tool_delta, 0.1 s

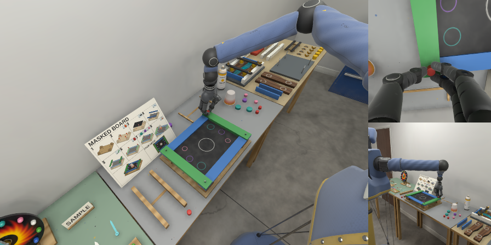R 102 785 798, -1 100 0, -80 -1 -60, 5, tips 0 -15 175, 15 12 176, -15 12 177. Base. Camera 1773, -5 74 67, 100 7 0

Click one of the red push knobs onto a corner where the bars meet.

R499499505501501501495t500530484i500477489m500476489 B500500500
